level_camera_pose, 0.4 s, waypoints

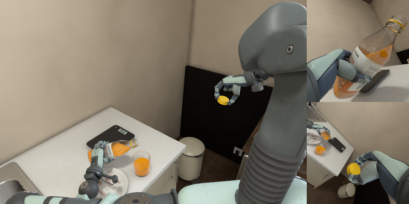R 258 377 655, -19 98 7, -72 -19 67, 34, tips 13 15 104, 20 61 106, 5 62 105, -8 36 47. L -201 652 667, 30 47 83, 30 77 -55, 59, tips 14 -2 105, 17 -74 106, 3 -74 105, -11 -74 103. Camera 764, 0 51 86, 100 0 0
R565594414481598507428481567034t500500500i500500500m500500500r500500500 L450663417530547583530577445059t500500500i500500500m500500500r500500500

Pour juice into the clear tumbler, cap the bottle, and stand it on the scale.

R564594414481598507428481567019t501514497i499493499m500494498r500499500 L450663417530547583530578445046t501456491i500522497m500513497r500505500
